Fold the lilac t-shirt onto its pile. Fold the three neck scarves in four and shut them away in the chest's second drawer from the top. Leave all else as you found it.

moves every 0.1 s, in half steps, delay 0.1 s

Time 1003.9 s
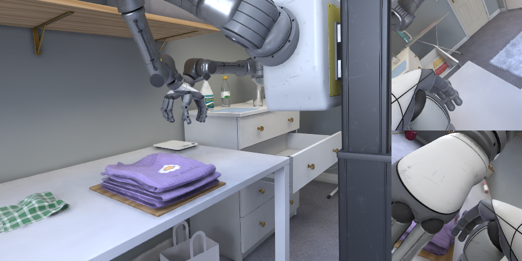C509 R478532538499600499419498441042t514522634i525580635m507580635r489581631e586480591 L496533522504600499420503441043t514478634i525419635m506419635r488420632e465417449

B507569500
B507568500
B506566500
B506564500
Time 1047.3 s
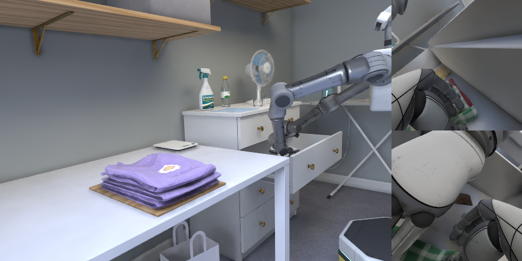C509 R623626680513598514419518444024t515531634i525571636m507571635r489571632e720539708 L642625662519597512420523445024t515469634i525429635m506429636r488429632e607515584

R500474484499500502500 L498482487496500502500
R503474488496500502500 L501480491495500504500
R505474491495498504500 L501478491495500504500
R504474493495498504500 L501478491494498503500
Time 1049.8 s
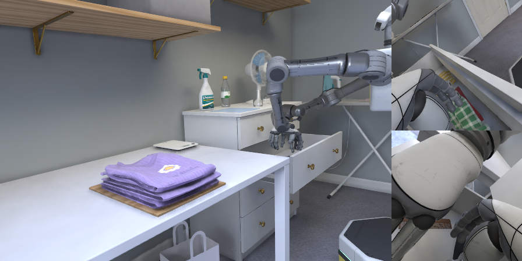C509 R623597678502600502418503443039t514523634i525578636m507579635r489579632e728529719 L642598659509600501418508443039t514477634i525421635m506421636r488421632e604483586

R527446502496500502500 L520456498495498504500
R534458513496506502500 L514456496495496504500
R546472525499512502500e523490516 L507456492496494502500
R553482529499516502500e530496515 L498458487499490502500
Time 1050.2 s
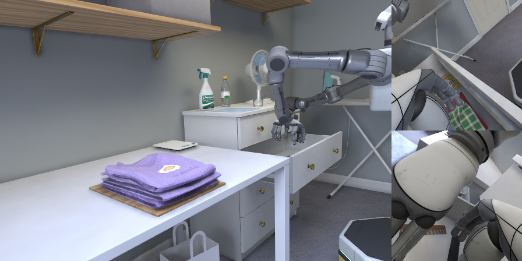C509 R628585679498600499417497444042t514522634i525580636m507580635r489580632e735525725 L645587659506600499419504442043t514479634i525420635m506419636r488420632e606471587

R553482531499518502500e533498515 L489460480502484501500
R553484531499518502500 L484460477504482500500
R553484529499518502500 L481460477504482500500
R553484531497518501500 L481460477503482502500
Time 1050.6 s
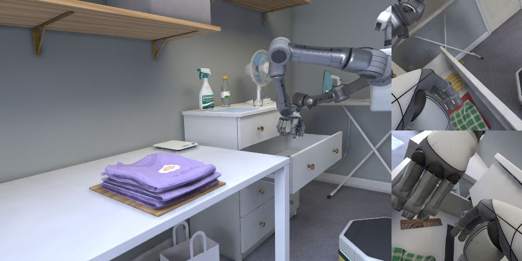C509 R639580687495600498410494456042t514522634i525580636m507580635r489580632e750525731 L643577657505600501426504433043t514479634i525420635m506419636r488420632e606464578

R553486531498518499500 L483462478502480501500
R552490533500520500500 L478472482503478499500
R550494537500522500500 L472482484503476499500
R547498539500526500500 L470486487500474500500
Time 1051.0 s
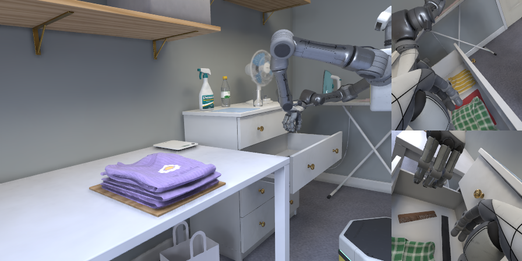C509 R650575695493600498405492471042t514522634i525580636m507580635r489580632e764525734 L638568653504600505437506423043t514479634i525420635m506419636r488420632e605459565

R547502539500528500500 L472484488500474500500
R550504541500526500500 L472484488501474498500
R549502543500526500500 L470486487501474498500
R547502542500528500500 L470486487500474500500
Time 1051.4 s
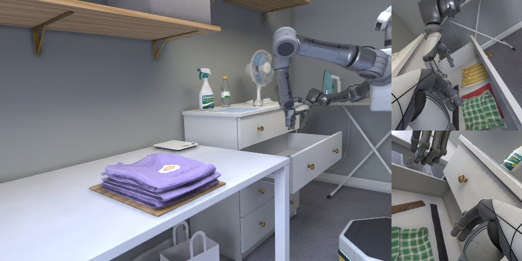C509 R660574705491600499401491490042t514522634i525580636m507580635r489580632e778527734 L631564651503600507453507412043t514479634i525420635m506419636r488420632e605459555

R545502538502526501500 L472486488502476501500
R537502531503522499500 L478488490503480499500
R528502523501516498500 L484494491501486498500
R515502511 L492500493500492500500
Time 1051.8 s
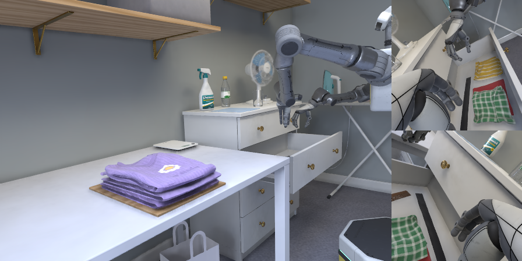C509 R669574714491600501401491510042t514522634i525580636m507580635r489580632e789527733 L624560650503600509470509405043t514479634i525420635m506419636r488420632e605459546

hold
hold
hold
hold
hold
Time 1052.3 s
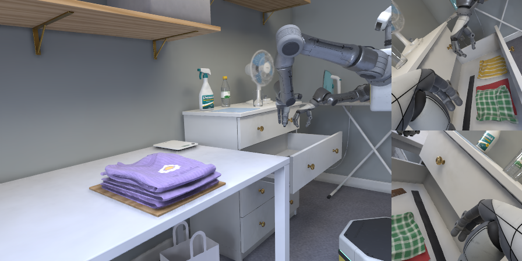C509 R671574715491600501401491513042t514522634i525580636m507580635r489580632e791527732 L623559649502600509474509404043t514479634i525420635m506419636r488420632e605459545

R503506495 L506506494
hold
hold
hold
B496500500
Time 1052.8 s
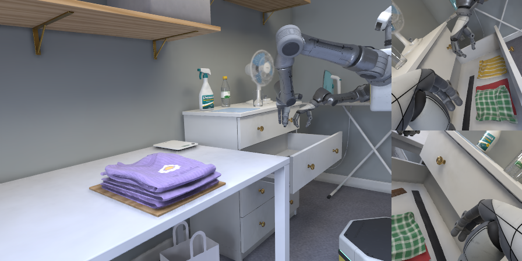C509 R671574715491600501401491513042t514522634i525580636m507580635r489580632e791527732 L623559649502600509473509404043t514479634i525420635m506419636r488420632e605460545

B484500500
B469500500
L509498489 B457500500
B451500500
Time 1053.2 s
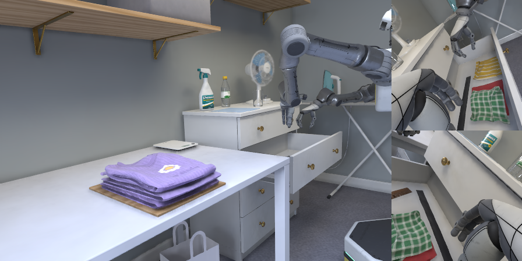C509 R678575709491600501401491513042t514522634i525580636m507580635r489580632e796527728 L630559643503600509473509404043t514479634i525420635m506419636r488420632e611460540

B452500500
B461500500
B475500500
hold
